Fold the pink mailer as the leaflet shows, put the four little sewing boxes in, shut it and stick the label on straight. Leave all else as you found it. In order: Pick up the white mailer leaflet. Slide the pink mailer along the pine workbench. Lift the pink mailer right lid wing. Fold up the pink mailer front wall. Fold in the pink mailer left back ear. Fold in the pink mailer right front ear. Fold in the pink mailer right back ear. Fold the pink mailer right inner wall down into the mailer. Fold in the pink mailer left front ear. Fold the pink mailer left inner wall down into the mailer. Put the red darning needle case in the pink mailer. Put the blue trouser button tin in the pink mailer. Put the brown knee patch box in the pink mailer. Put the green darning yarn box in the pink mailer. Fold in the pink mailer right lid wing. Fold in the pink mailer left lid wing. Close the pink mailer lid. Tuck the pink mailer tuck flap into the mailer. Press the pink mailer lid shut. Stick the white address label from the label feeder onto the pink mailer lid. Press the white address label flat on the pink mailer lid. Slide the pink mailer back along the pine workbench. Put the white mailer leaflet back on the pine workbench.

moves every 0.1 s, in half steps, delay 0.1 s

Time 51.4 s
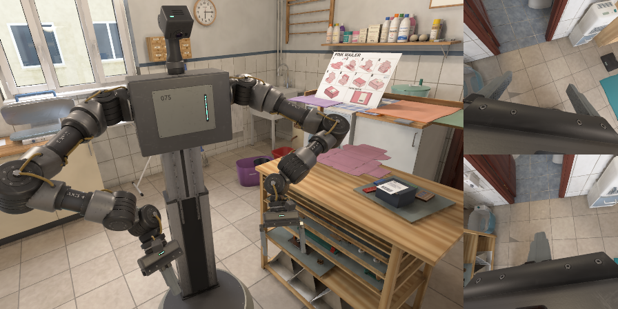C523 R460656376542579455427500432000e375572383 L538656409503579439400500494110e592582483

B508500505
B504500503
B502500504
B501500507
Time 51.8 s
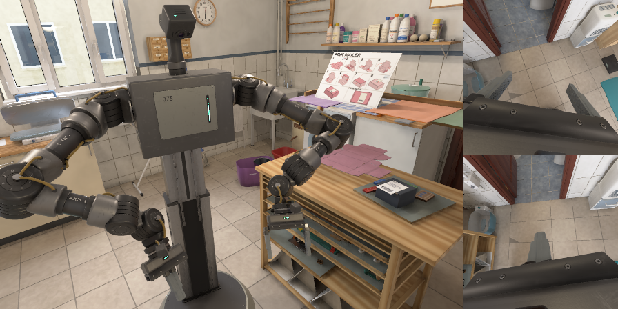C523 R462656374542579455427500431000e377572380 L540656408504579439400500494110e593582482

B501500513
B502500520
B504500527
B505500533
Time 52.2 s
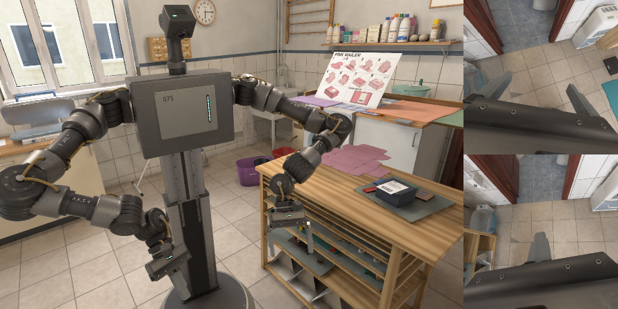C523 R469656374545579458431500427000e384572376 L545656412507579439401500488110e595582489

R503500501 B506500538
L501500502 B507500544
B507501550
B508501556
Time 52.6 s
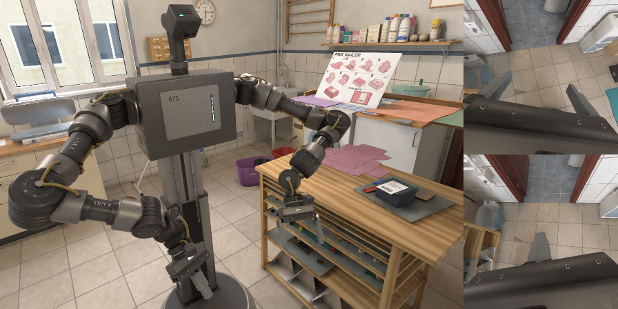C523 R485656375549579462439500421000e403572367 L557656421513579440402500478110e598582505

R503500501 L501500502 B509501560
B510501564
L501500502 B510501569
L501500502 B511501573
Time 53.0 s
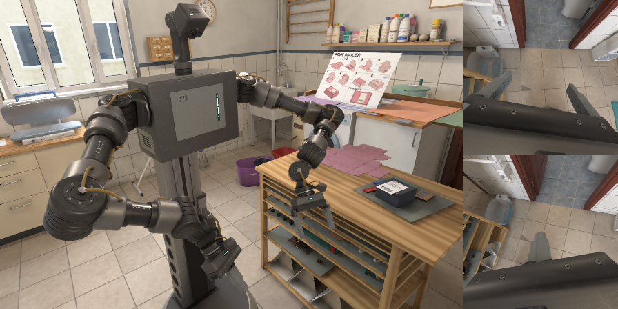C523 R511656381555579472454500411000e433572357 L573656439524579443408500461110e599582530

B511501577
B512501580
B512501583
B512501584
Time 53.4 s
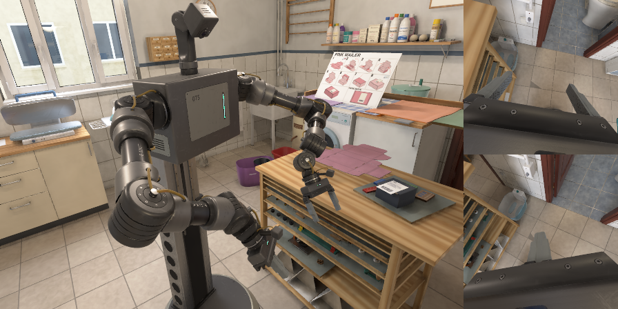C523 R541656394560579485476500403000e471572354 L589656465536579450419500441110e593582560

B513501588
R499498503 B513502589
B513502589
B513502589
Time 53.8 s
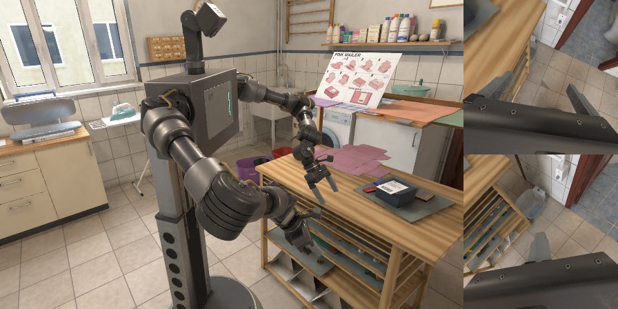C523 R575656420561579503504500400000e514572361 L600656502549579463439500421110e579582591

B513502587
B513502588
B513502586
B512502583
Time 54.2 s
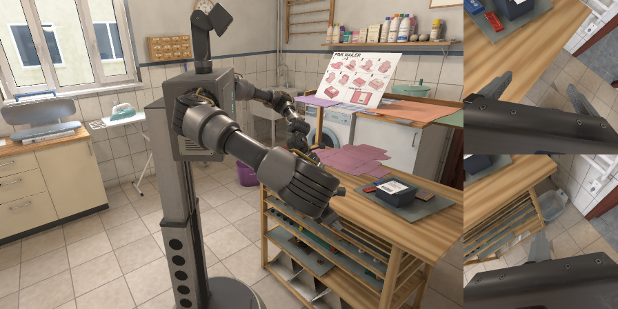C523 R594656447559579516526500403000e553572377 L601656531556579474458500409110e558582616

B512502582
B511502580
B511502576
B510502571
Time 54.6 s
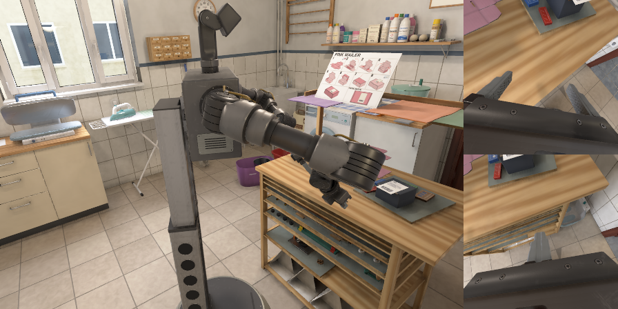C523 R609656483553579531551500414000e584572401 L594656566561579490484500401110e533582635

R499500498 B510502567
B509502564
B508501559
B507501553
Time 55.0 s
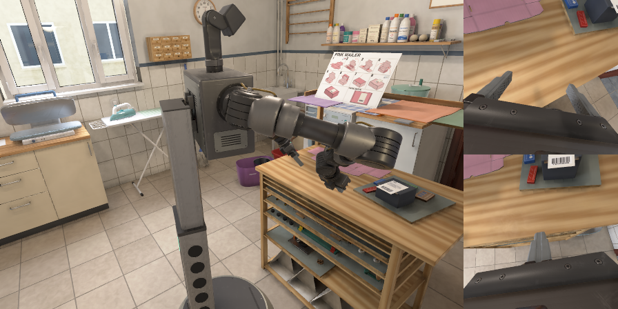C523 R614656506547579539564500423000e604572425 L584656586561579500500500400110e511582645

R499498498 B507501549
B506501545
L501500497 B505501537
B504501530
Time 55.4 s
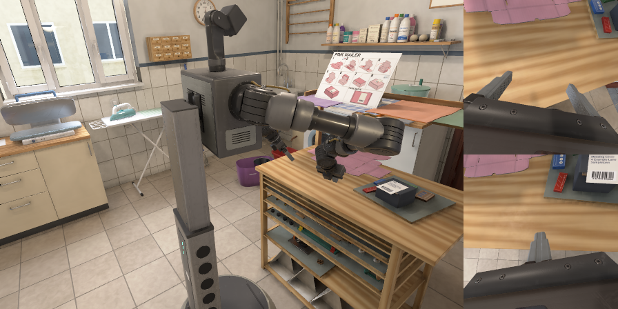C523 R614656526542579545574500433000e615572443 L575656602561579508514500401110e495582649

B503501524
R501500497 B502501518
B501501512
R500500496 L502500499
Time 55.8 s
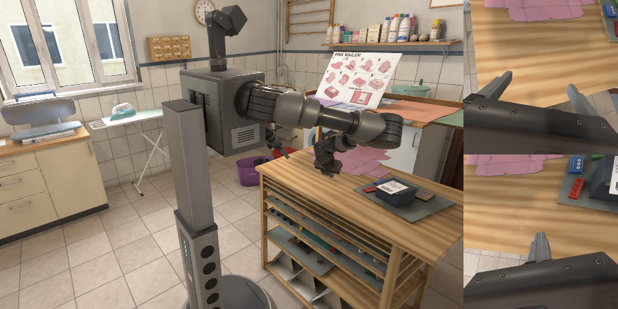C523 R614656535539579548578500437000e619572451 L569656608560579512520500402110e488582651

hold
hold
hold
hold
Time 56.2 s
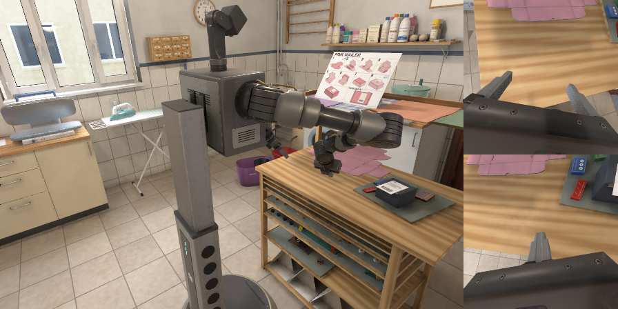C523 R614656535538579548578500438000e619572450 L569656608560579512520500402110e488583650

B502500500
B510500503
B525500507
B541500508
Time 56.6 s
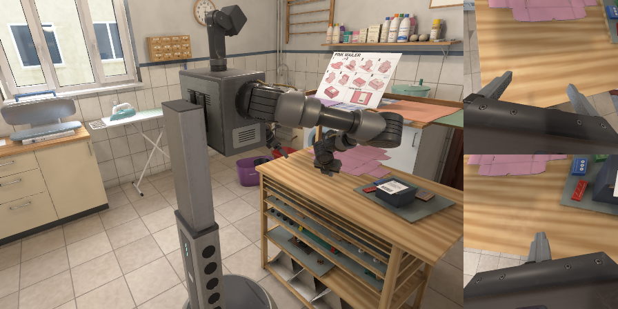C523 R615655540537578550580500440000e624572456 L569656612560579514523500403110e488583653

B551500506
B553499508
B550499508
B539499506
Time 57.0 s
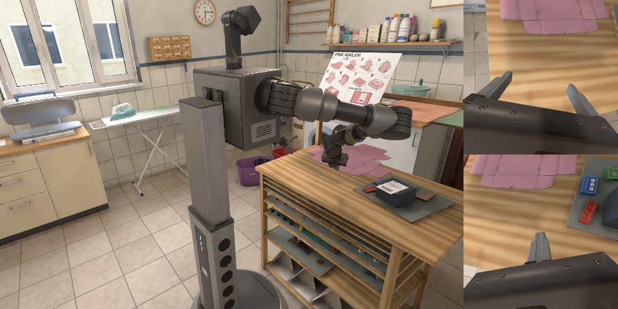C523 R632657556535579550582500442000e643572473 L583657627559579515526500403110e501583665

B522499504
hold
hold
hold
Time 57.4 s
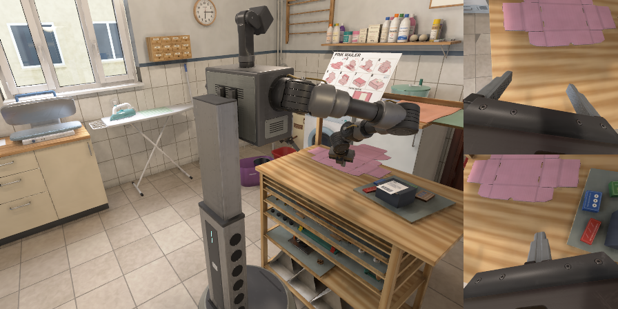C523 R638657562535579550582500443000e648572477 L589657632559579516526500403110e505582668

hold
hold
hold
hold
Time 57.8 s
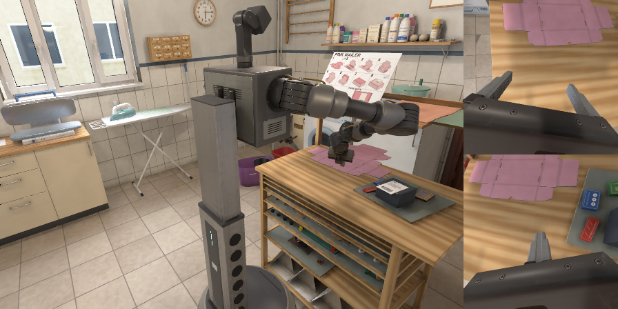C523 R637657562535579550582500443000e648572477 L588657632559579516527500404110e504583668

hold
hold
hold
R530516526500506500500 L535516519500494500482 B500500500
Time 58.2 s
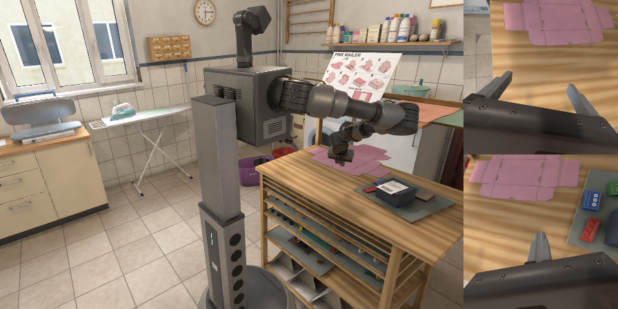C523 R637656561535579551582500443000e648572477 L588656631559579516527500404110e504583668

R557528552502514499500 L568530536501488497463
R571536567503516498500e491520559 L588536543501484497500e558520472
R571536565502516496500 L587534544502484496460e561516470
R571534565502516496500 L588532543502484496460e563518465
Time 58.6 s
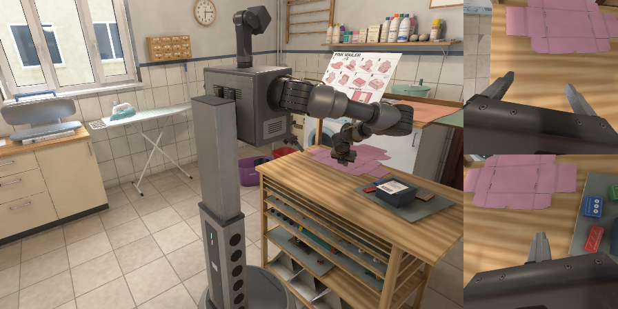C523 R650663573541578548576500435000e646576488 L603663639559578523536500407081e514586663

R567532562503516498500 L583534541502484496460e562520460
R569532564503518498500 L583532541502482496470e565518457
R570534563503518498500 L584532543502482496466
R571534565503518498500 L587534544501484497500
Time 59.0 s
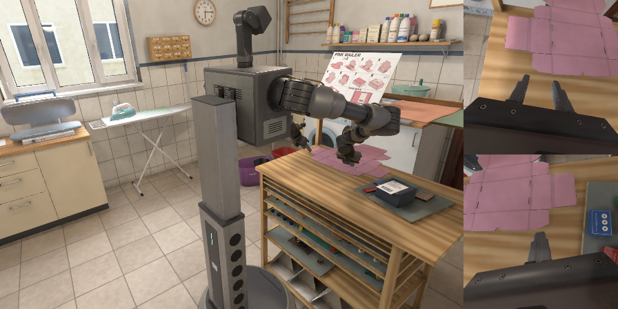C523 R664670586548576544568500427000e642582501 L620670647557576530547500412024e527590654

R570534563502516496500 L586534542501484497476
R567532565502516496500e446532593 L585534540502484496500
R561530559501514497500 L578530537502486496500
R542518540502510499500 L553518526502490496500
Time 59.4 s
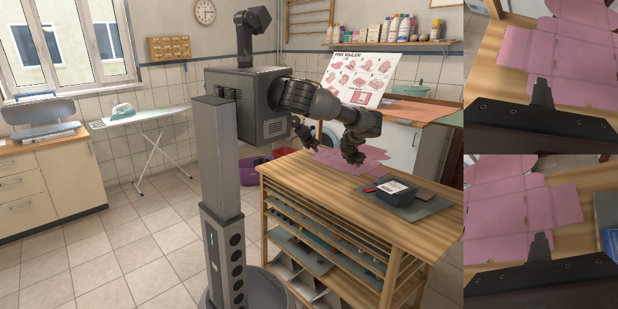C523 R678677598553575539560500420000e631588519 L637677656555575537556500417000e542595638

R519508516
hold
hold
hold
